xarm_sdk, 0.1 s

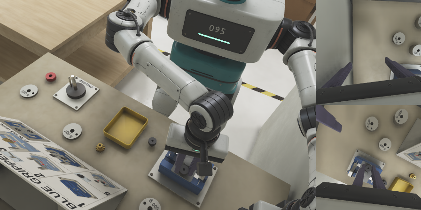R 519 42 96, 0 0 -100, 14 -99 0, 24. L 626 241 99, 0 0 -100, 0 -100 0, 128. Camera 811 6 702, -60 -13 -79, -34 93 10
right.set_servo_cartesian([518.8, 42.2, 95.5, -179.8, 0.0, 8.0])
right.set_gripper_position(162)
left.set_servo_cartesian([625.6, 241.3, 98.9, 180.0, 0.1, 0.0])
left.set_gripper_position(850)

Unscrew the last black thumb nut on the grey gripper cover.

right.set_servo_cartesian([519.5, 41.4, 95.5, -179.8, 0.0, 27.7])
right.set_gripper_position(261)
left.set_servo_cartesian([625.7, 241.1, 98.9, 180.0, 0.1, 0.0])
